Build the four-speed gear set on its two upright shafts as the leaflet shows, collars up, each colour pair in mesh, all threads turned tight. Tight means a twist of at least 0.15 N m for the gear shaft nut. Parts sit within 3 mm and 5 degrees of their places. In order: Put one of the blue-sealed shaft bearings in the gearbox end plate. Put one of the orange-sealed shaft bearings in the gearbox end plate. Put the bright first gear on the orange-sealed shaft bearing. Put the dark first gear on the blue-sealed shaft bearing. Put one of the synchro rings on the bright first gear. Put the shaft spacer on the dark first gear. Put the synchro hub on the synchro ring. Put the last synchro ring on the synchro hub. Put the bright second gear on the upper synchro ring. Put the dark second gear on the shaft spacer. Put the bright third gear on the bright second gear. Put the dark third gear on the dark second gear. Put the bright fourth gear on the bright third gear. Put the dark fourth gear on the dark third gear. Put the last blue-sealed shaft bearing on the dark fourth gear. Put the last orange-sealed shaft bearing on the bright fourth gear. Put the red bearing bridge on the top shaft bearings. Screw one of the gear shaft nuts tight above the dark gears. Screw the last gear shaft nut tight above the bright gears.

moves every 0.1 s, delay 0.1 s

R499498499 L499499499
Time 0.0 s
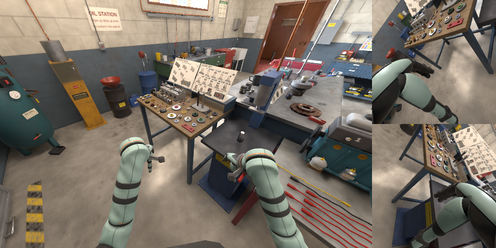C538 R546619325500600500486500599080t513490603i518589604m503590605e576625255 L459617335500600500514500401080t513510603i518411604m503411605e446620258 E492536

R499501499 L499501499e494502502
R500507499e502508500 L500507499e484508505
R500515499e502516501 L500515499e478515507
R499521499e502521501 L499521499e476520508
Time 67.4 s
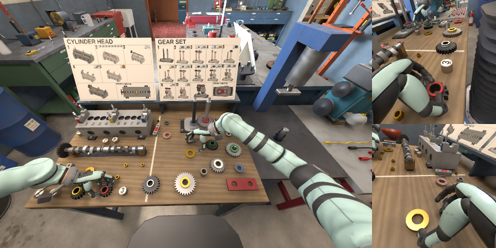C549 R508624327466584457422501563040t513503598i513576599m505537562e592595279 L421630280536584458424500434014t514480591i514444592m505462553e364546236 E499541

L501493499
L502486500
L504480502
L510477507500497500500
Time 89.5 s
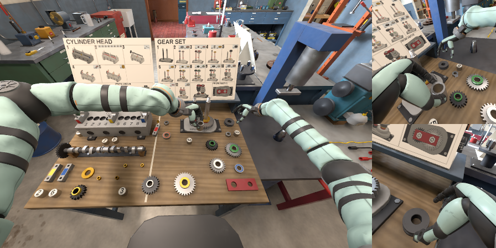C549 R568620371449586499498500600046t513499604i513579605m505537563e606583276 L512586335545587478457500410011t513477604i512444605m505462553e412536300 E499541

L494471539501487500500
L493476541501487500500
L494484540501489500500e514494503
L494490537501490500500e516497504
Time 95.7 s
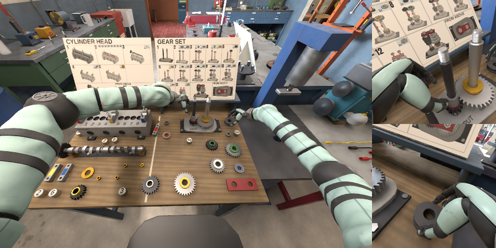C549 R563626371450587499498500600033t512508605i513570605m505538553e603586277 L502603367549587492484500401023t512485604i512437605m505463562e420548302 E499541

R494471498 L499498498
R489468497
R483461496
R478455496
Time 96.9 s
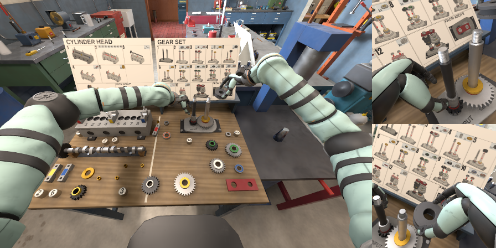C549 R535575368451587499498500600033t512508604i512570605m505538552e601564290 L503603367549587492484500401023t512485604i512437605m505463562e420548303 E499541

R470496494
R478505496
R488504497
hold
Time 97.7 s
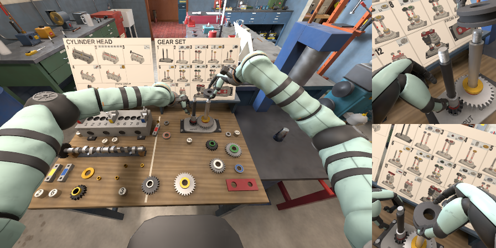C549 R526576366450587499498500600033t513508604i512570605m505538552e597564293 L503603367549587492484500401023t512485604i512437605m505463562e420548302 E499541

Lt500502501i501496501m500500504
Lt500510502i503488502m499496520
Lt500518500i504480500m499476537
Lt501521498i505482499m498456537
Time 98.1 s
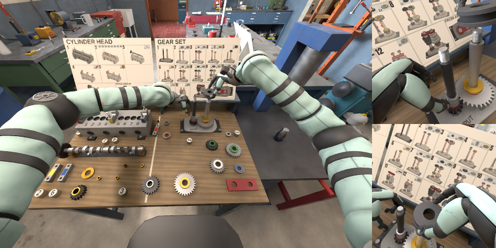C549 R526576366450587499498500600033t513508604i512570605m505538552e597564293 L503603367549587492484500401040t512495606i515425607m504459583e420548302 E499541

Lt501516497i505487497m499459523
Li504493498m502468506
Lt500504499m502484500
hold
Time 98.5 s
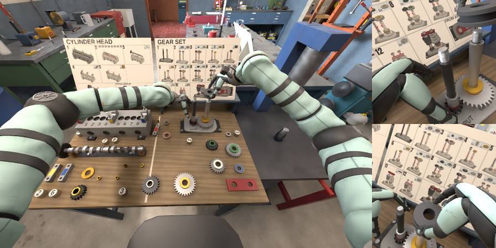C549 R526576366450587499498500600033t513508604i512570605m505538552e597564293 L503603367549587492484500401080t513510603i520414605m505414605e420548302 E499541

hold
hold
Lm500499500
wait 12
Rt501523496
hold
hold
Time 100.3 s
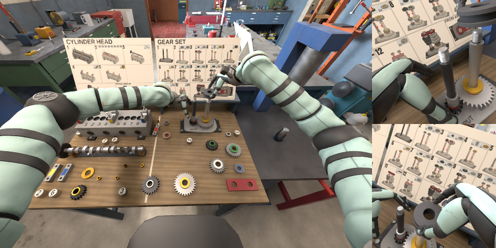C549 R526576366450587499498500600033t512508604i512570605m505538552e597564293 L503603367549587492484500401080t513511603i520413605m505410605e420548302 E499541

hold
hold
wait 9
R500499499 L498498497t500498501i500501500m500501500
R500504499 L489498491501501502500t500489501i500506500m500506500
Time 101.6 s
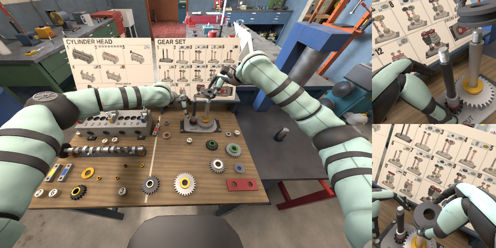C549 R526576366450587499498500600033t512508604i512570605m505538552e597565293 L502603367549587492484500401080t513511603i520412605m505410605e420548302 E499541

R500509499 L479498483501503504500t500483501i500511500m500512500
R500510499 L470497475501504506500m500512500
R499510498 L464497470502505508500t500496500i500509500m500512500
R499509498 L462497468502506508500t500497500i500505500m500505500e467485484
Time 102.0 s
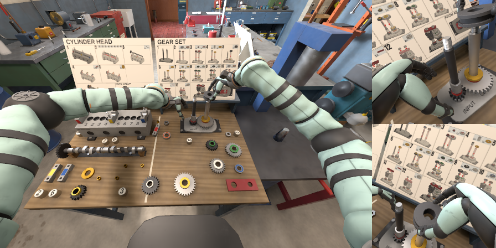C549 R526581366450587499498500600033t512508604i512570605m505538552e597568292 L492603359543590493480501402059t513495604i520424605m505422605e407544298 E499541

R499509499 L461497467501506508500i500501500m500501500
R500509499 L460497468501506509500t500492500i500501500m500501500
R500510499 L459497470501507509500t500499500m500502500
R500515499 L458498473501507509500t500494500i500504500m500504500
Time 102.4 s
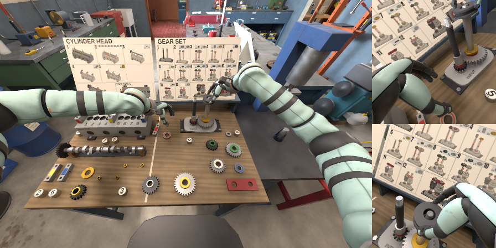C549 R526585366450587499498500600033t512508604i512570605m505538552e597570291 L474602346530595493471502404052t513491604i520427605m505426605e392537288 E499541

R500521499 L456498477502506509500t500502500i500501500m500502500
R500528499 L454498481503506509500
R500534499 L452499485503506509500
R500535499 L452499489502506509500
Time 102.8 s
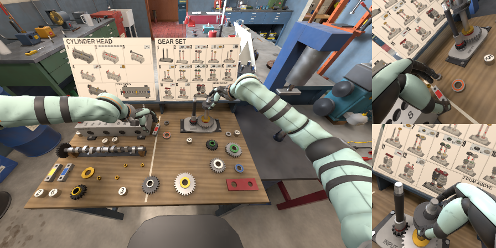C549 R526597367450587499498500600033t512508604i512570605m505538552e596577289 L454602337517598495463502407050t513492605i520429605m505429605e380533275 E499541

R500533499 L453499492502506509500e484490474
R500528499 L456499494503505508500e488491477
R500521499 L461499494503504507500
R500512499 L471499495502504505500
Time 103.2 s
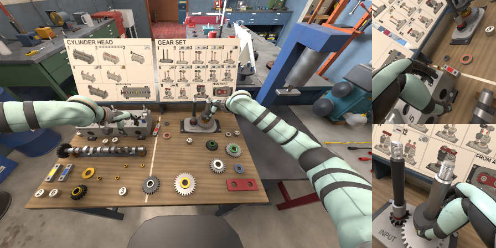C548 R526612367450587499498500600033t511508604i512570605m505538552e595584286 L434602335505600499455501411051t513492604i520429605m505429605e374530264 E499541

L480498497501503503500
L489498498500501502500
hold
hold
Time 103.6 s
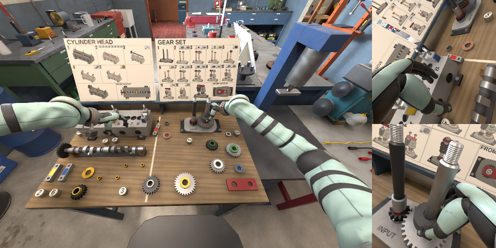C548 R526614367451587499498500600033t511508604i512570605m505538552e595584286 L426602334501600500452500412051t513492604i520429605m505429605e372529260 E499541

hold
Rt504523496
hold
hold
hold
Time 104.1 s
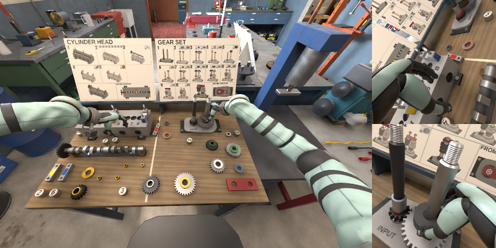C549 R526614367451587499498500600033t512508604i512570605m505538552e595584286 L426602334501600500452500412051t513492604i520429605m505429605e372529260 E499541

Rt501512499i501489499 L501499499
Rt499500500i500499500
Rt500499500i500501500
Rt500499500i500502500
Rt500499500i500502500
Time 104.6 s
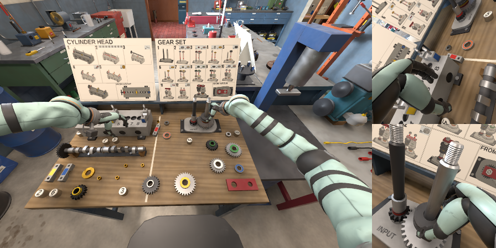C549 R526614367451587499498500600037t511505604i512572605m505538552e595584286 L426602334501600500452500412051t513492604i520429605m505429605e372529260 E499541

Rt500498500i500502500
Rt501492500i500507500m500499504
Rt501494500m500500505
Rt501496500i501504500m500500505
Rt501500500m500500505
Rm500500504
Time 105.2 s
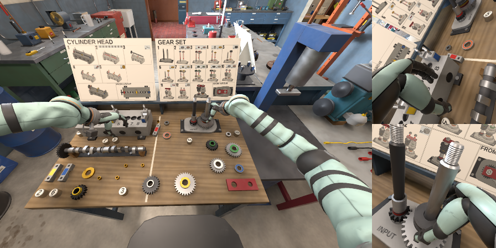C549 R526614367451587499498500600046t512499604i512579605m505537558e595584286 L426602334501600500452500412051t513492604i520429605m505429605e372529260 E499541

Rm500499504
hold
hold
R504492499
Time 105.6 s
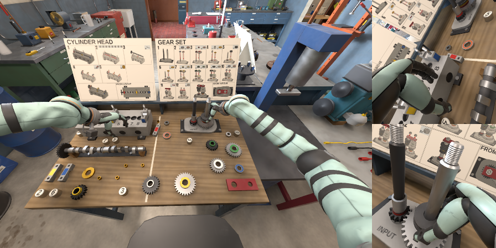C549 R526614367451587499498500600045t513500604i513578605m505536562e595584286 L426602334501600500452500412051t513492604i520429605m505429605e372529260 E499541

R510482499
R513477499
R513477499
R509483499
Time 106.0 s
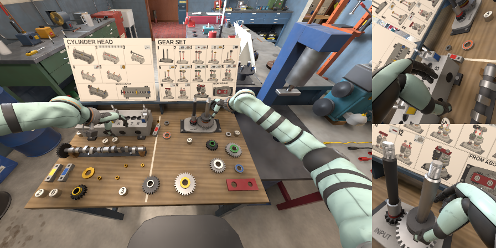C549 R531606367451587499498500600045t513500604i513578605m505536562e599580286 L426602334501600500452500412051t513492604i520429605m505429605e372529260 E499541

R504492499
R501497499
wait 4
R501499499
hold
R501498499
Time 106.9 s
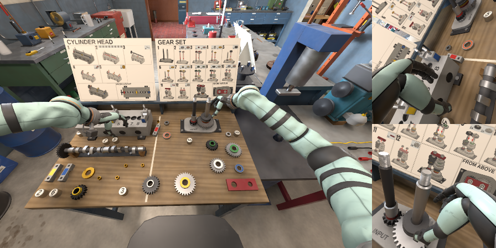C549 R532604367451587499498500600045t513500604i513578605m505536562e599579286 L426602334501600500452500412051t513492604i520429605m505429605e372529260 E499541

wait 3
Rt500499500i500502500
Rt500496500i500505500
Rt500492500i500508499
Rt500491499i500508498
hold
hold
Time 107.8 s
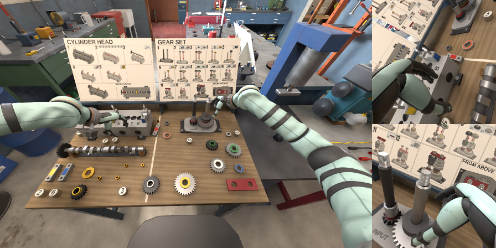C549 R532604367451587499498500600058t513491604i513587604m505536562e599579286 L426602334501600500452500412051t513492604i520429605m505429605e372529260 E499541

hold
hold
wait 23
R499484498500499501500t500504501i500492500
R497469497500497501500t500508501i500489498
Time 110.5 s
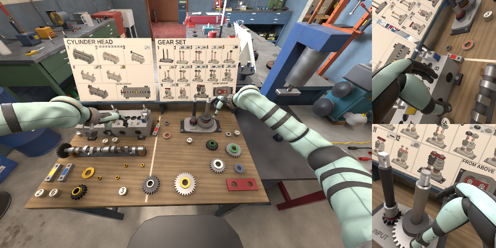C549 R532601367450587499497500600058t513490604i513587604m505536562e600578286 L426602334501600500452500412051t513492604i520429605m505429605e372529260 E499541

R497457496500496500500t500509499i500490496
R496448495500496500500t500506498i500494495
R495445494500495501500t500505494
R493445494500495501500t500504494
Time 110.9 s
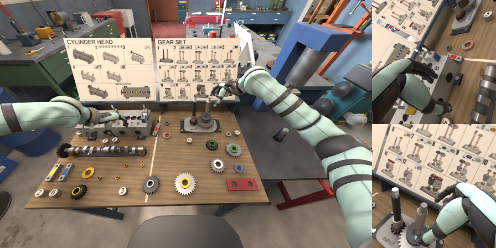C549 R530581365450586496491500600043t513500602i513575599m505536562e601567290 L426602334501600500452500412051t513492604i520429605m505429605e372529260 E499541

R487448490500495501500t500505500i500496499
R480454484500494501500t499500500i500501500
R470466478500494500500t500500499i500501500
R462477472500494501500
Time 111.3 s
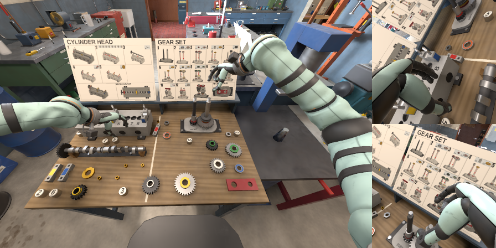C549 R521562359450586492483500599040t513503600i513575599m505536562e598556295 L426602334501600500452500412051t513492604i520429605m505429605e372529260 E499541

R458488470500494501500t500500498e483497511
R457496469500495501500e480501511
R456499468500495501500e479501511 L501498499
R457500468499495501500e477500511
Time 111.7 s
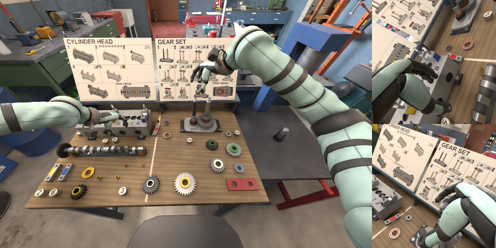C549 R501559345450586488475499597040t513503598i513575599m505536562e590554299 L426602334501600500452500412051t513492604i520429605m505429605e373529260 E499541

R457505468499495501500
R458511469500495501500
R460518471500494501500
R463525473500494501500
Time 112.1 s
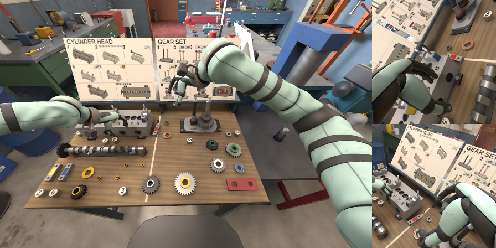C549 R482564332450585483467500595040t513503598i513575599m505536562e579557304 L427602334501600500452500412051t513492604i520429605m505429605e373529260 E499541

R466530474500495501500
R467532475500495501500
R468534476500496501500
R468535476500496501500
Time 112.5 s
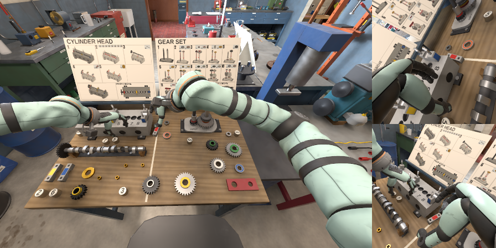C549 R467579322451585480461499592040t513503598i513575599m505536562e568567304 L427602334501600500452500412051t513492604i520429605m505429605e373529260 E499541

R468534476499495501500
R469534476500495501500
R469534477500495501500
R469533477500496501500
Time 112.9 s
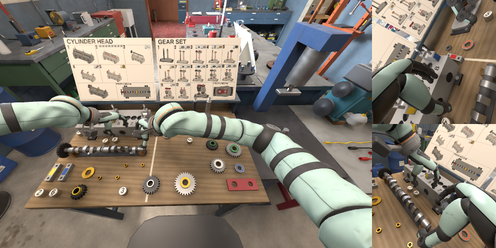C549 R452595311452584475454500589040t513503598i513575599m505536562e557577301 L427602334501600500452500412051t513492604i520429605m505429605e373529260 E499541

R471530479500496501500
R476526482500496500500
R482520486
R488513490500499501500
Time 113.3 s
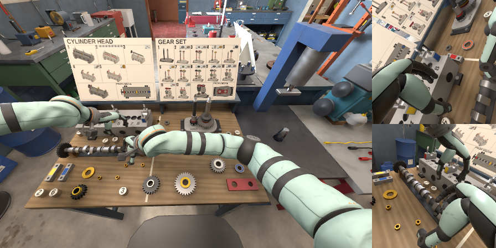C549 R441607304454584472449500586040t513503598i513575599m505536562e547585296 L427602334501600500452500412051t513492604i520429605m505429605e373529261 E499541

R495505494
R500501498
hold
hold
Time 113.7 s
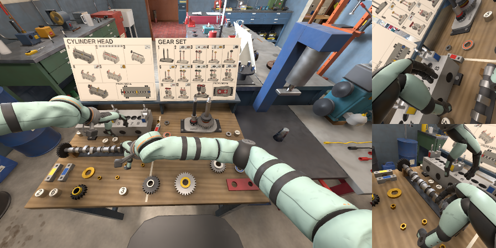C549 R439609302453584472449500586040t513503598i513575599m505536562e546586295 L427602334501600500452500412051t513492604i520429605m505429605e373529261 E499541

R501498499
hold
B500504500
B500515500
B500530500
B500542500
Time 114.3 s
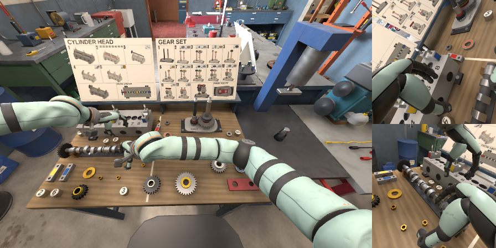C549 R438609302452583472449499586040t513503598i513575599m505536562e540586295 L426601334500600500452500412051t513492604i520429605m505429605e368529260 E499541

B500551500
B500556500
B500554500
B500547500
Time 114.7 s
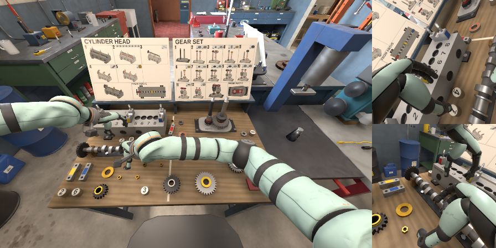C549 R439609302453584472449500586040t513503598i513575599m505536562e544586295 L427602334501600500452500412051t513492604i520429605m505429605e371529260 E499541

B500536500
B500522500
hold
hold
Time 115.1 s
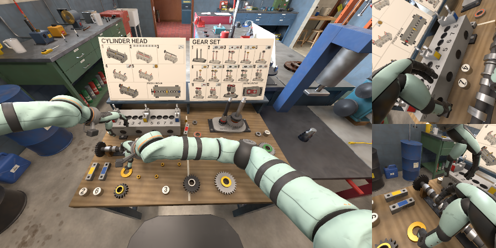C549 R441609302453584472449500586040t513503598i513575599m505536562e549586295 L428602334501600500452500412051t513492604i520429605m505429605e376529261 E499541

hold
hold
hold
hold
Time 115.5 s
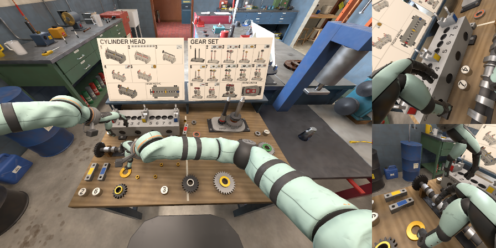C549 R439609302453584472449500586040t513503598i513575599m505536562e545586295 L426602334500600500452500412051t513492604i520429605m505429605e372529260 E499541

hold
hold
R503508499
R501519499
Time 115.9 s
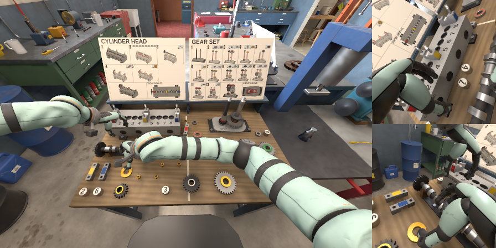C549 R439610302453584472449500586040t513503598i513575599m505536562e546587295 L427602334501600500452500412051t513492604i520429605m505429605e373529261 E499541

R500524499 L500499499
R501525499
R502521499
R502515500
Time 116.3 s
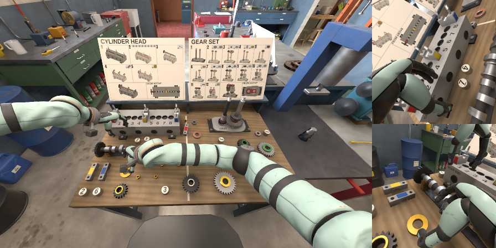C549 R439621302453584472449500586040t513503598i513575599m505536562e547592291 L427602334501600500452500412051t513492604i520429605m505429605e373529261 E499541

R502507499
R501501499
hold
hold
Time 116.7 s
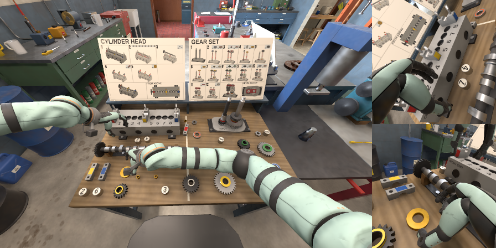C549 R439624303453584472449500586040t513503598i513575599m505536562e547593291 L427602334501600500452500412051t513492604i520429605m505429605e373529261 E499541

R497505497
R493511495
R492512495
R493510495500499499500
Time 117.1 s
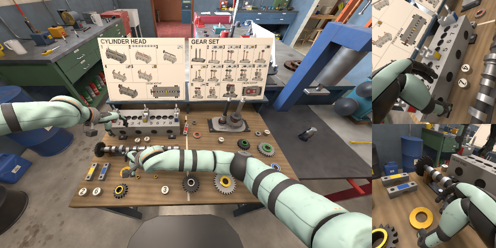C549 R437628301453584472449500586040t513503598i513575599m505536562e544595289 L427602334501600500452500412051t513492604i520429605m505429605e373529261 E499541

R495509496
R496507496
R497506496
R497506497
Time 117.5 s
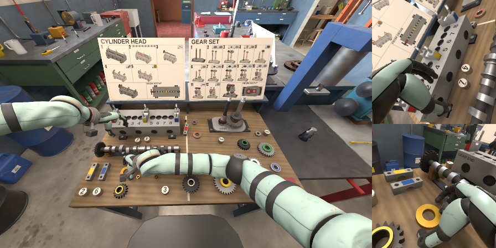C549 R434633300454584471448501585040t513503598i513575599m505536562e541596287 L427602334501600500452500412051t513492604i520429605m505429605e373529261 E499541

hold
hold
hold
R500502498t500505494i500495493
R499503498t500511493i500489493
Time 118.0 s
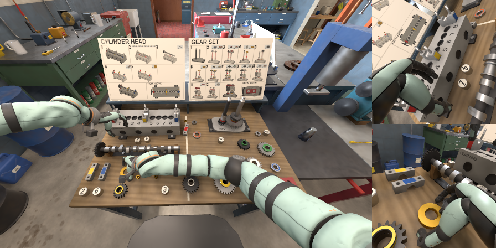C549 R434633300454584471448500585040t513503597i513575598m505536562e540596287 L427602334501600500452500412051t513492604i520429605m505429605e373529261 E499541

R499503498t500511494i501488495
R499501498t499502500i500498499
Rt499502501i500498499m500500498
R501500499t500504500i501495498m500500497
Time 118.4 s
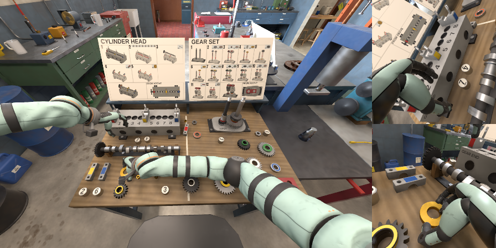C549 R433635299454584471448500585028t514511592i513567592m505536562e540597286 L427602334501600500452500412051t513492604i520429605m505429605e373529261 E499541

Rt500505500
Rt499507498i501491498m500500497
Rt499508498m500500497
hold
Rm500500497
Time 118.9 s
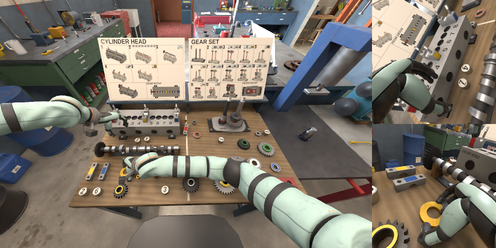C549 R433635299454584471448501585027t514512591i513565591m505536556e540597286 L427602334501600500452500412051t513492604i520429605m505429605e373529261 E499541

hold
R501499499
Rm500500498
R501497499
R503489500e502495505
R505479500t500508498m500501499e505492508
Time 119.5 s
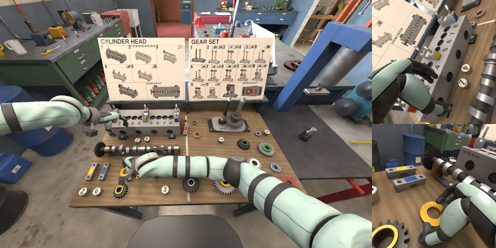C549 R433633299454584472448500585027t513512591i513566591m505536554e540596287 L427602334501600500452500412051t513492604i520429605m505429605e373529261 E499541

R512474502500501501500e511492510
R521472505500502501500
R532471509500503500500
R540470512500503500500
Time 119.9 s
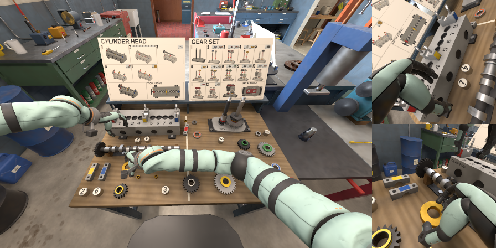C549 R442622302453584473451500587026t513513591i513566592m505537553e549593291 L427602334501600500452500412051t513492604i520429605m505429605e373529261 E499541

R543469513500503500500
R544468513500503500500
R544468513500503500500e539480510
R544468513500503500500
